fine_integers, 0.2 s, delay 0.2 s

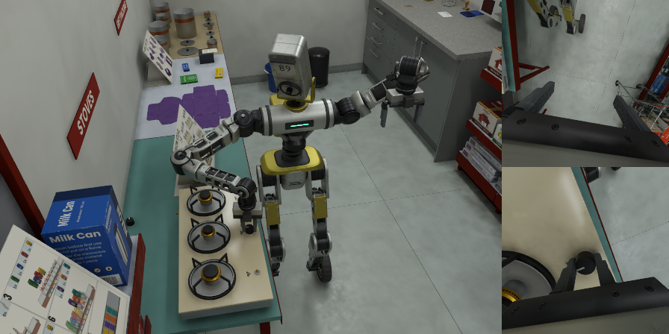R 367 -256 97, 0 0 -100, 19 98 0, 34. L 330 310 490, 0 0 -100, 0 100 0, 110. Base. Camera 1513 -320 1285, -79 6 -61, 13 99 -6
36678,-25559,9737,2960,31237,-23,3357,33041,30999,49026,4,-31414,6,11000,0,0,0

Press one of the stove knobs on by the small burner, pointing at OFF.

36594,-25506,9837,2960,31237,-23,5157,33002,31017,49027,5,-31419,7,11000,-14,-2,-2
